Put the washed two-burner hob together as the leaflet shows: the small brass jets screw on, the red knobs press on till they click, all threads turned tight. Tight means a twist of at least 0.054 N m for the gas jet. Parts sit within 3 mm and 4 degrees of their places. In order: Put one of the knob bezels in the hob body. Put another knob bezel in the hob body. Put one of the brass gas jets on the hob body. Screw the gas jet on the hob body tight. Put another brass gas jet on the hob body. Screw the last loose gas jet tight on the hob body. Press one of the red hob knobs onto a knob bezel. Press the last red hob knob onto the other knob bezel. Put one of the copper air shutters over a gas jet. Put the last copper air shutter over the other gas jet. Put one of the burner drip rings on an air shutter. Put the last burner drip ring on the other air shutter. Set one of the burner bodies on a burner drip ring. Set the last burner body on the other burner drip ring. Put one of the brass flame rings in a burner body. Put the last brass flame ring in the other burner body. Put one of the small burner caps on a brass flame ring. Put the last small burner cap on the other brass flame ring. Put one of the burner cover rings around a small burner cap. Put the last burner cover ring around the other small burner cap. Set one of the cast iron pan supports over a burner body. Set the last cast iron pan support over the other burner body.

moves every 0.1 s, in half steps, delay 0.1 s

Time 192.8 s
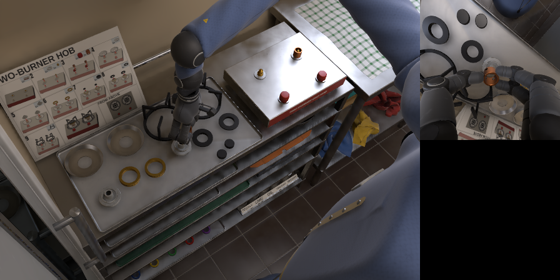C558 R496777435499600500456499410019t500478658i515519660m485521660e577650490

R572488579501516498500
R574490577500516498500
R574492579500516500500e601498525
R572492579502516500500e600492521
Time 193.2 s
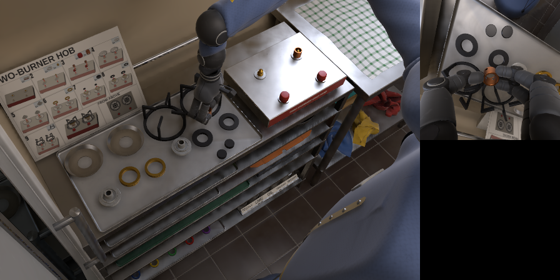C558 R512775452500600499446499416019t500478658i515519660m485521660e598649497

R572490579502516500500e601494517
R574492579500516498500
R574492577500516498500
R574494579502516500500
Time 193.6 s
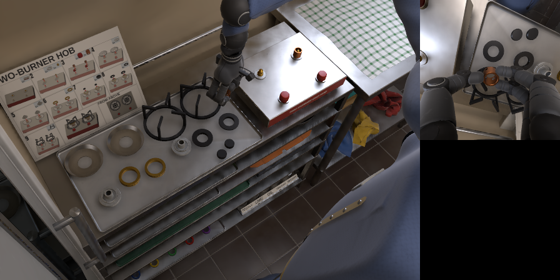C558 R527774470500600499436499423019t500478658i515519660m485521660e620648501

R572494579502516500500e593504502
R574494579502516500500e592498499
R572494579502516500500
R572498577501516498500
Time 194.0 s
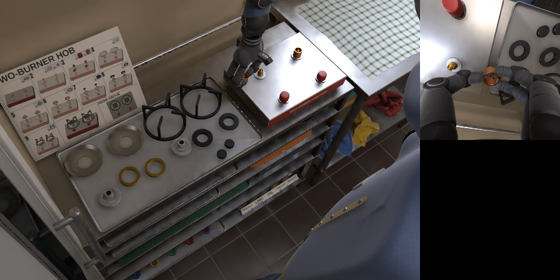C558 R541773485499600500429499430019t500478658i515519660m485521660e640648502

R569500574500516498500
R559504564502516500500e564512493
R544508547502514500500e542506494
R524510525502512500500
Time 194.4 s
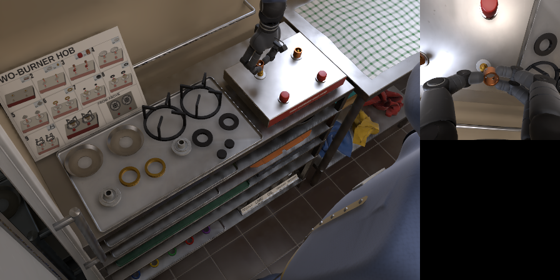C558 R556774502500600499420499440019t500478658i515519660m485521660e657651500

R510512506
R501508498
hold
hold
